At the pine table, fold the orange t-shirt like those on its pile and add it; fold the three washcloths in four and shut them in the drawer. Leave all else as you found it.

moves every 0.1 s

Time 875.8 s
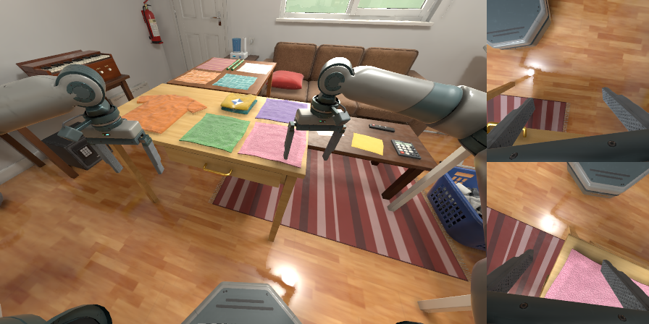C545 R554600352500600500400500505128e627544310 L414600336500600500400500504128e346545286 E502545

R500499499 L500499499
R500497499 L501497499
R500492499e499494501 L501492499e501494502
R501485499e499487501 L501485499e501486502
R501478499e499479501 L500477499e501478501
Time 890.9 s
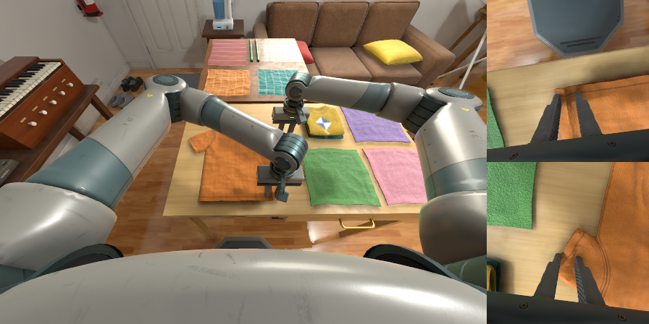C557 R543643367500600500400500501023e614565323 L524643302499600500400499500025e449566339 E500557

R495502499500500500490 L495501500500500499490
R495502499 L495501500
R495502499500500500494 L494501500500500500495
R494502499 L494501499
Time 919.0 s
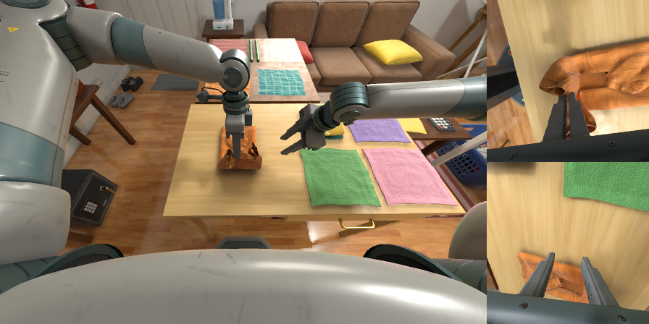C558 R536621343466591525495525403050e639544304 L493614328499599483501517599006e410529336 E500557

L499486532496500500500e503500501
L499488532497500500500e504499501
L500490533497500500500
L499493533497500500500
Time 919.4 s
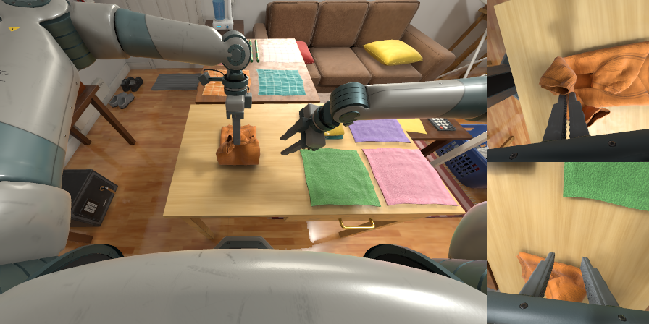C558 R536621343466591525495525403050e639544304 L493610340499598479501521598006e411529336 E500557

L499495533496500500500
L499498533496500500500
L499500533496500500500
L499503532497500500500e517509505
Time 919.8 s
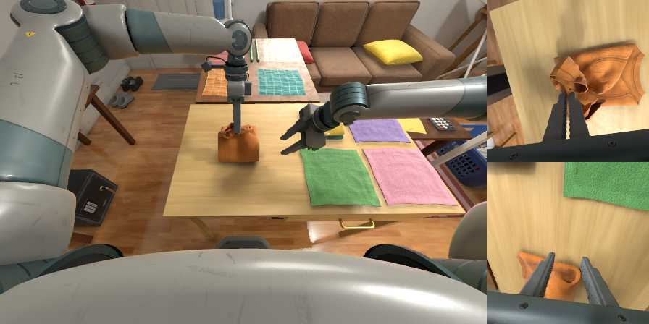C558 R536621343466591525495525403050e639544304 L493609352499596473501527596006e415532337 E500557

L499505531497500500500e518510505
L499507529497500500500e519511505
L499509528497500500500e520514505
L499511526497500500500e522514505
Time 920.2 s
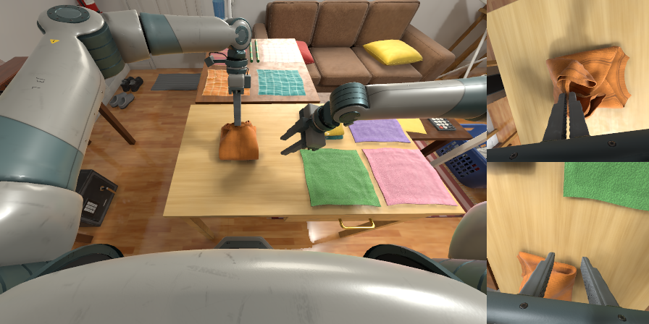C558 R536621343466591525495525403050e639544304 L493611362499595469501531595006e421536339 E500557

L499513525497500500500
L500513523497500500500
L499515521497500500500
L499516518497500500500
